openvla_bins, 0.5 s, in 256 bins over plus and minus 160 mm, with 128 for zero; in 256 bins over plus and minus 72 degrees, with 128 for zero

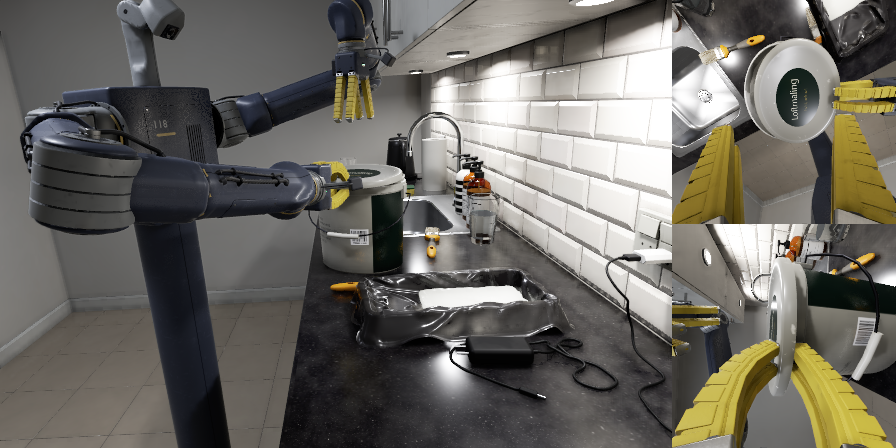R 10 -91 974, 42 -13 90, 0 99 15, 11. L 47 -253 1035, 6 96 27, -40 27 -87, 110. Camera 409, -6 -96 -27

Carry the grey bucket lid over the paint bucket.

129 129 128 126 128 129 133 128 128 128 128 128 128 254
